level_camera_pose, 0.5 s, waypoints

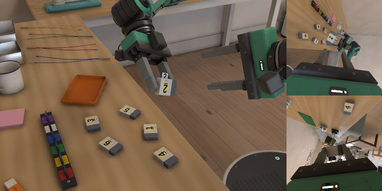R 38 347 555, 33 53 -78, 66 46 59, 54. L 130 283 511, -70 44 56, -22 -88 41, 51. Camera 545, 0 56 83, 100 0 0
R510587389533553422566546559054 L532571378430544556478412541051

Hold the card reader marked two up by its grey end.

R514581388541545420584516552044
